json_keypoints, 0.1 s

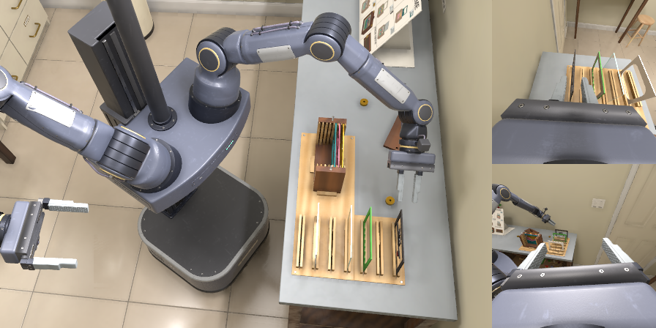R 231 -433 1313, 78 59 -21, 62 -77 16, 110. L 690 174 983, 41 -72 -56, -87 -50 0, 28. Base. Camera 731 -474 2169, -33 36 -87, 80 60 -6
{"right": {"points": [136.6, -503.1, 1338.3, 190.3, -382.8, 1302.9, 270.7, -482.8, 1323.3]}, "left": {"points": [640.6, 260.6, 1050.6, 669.0, 162.5, 983.2, 710.5, 186.3, 983.0]}, "base": [0.0, 0.0, 0.000]}

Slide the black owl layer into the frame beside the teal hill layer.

{"right": {"points": [136.3, -503.2, 1338.3, 190.0, -382.8, 1302.9, 270.4, -482.8, 1323.4]}, "left": {"points": [649.0, 250.9, 1043.1, 678.3, 153.0, 975.8, 719.6, 177.1, 975.8]}}
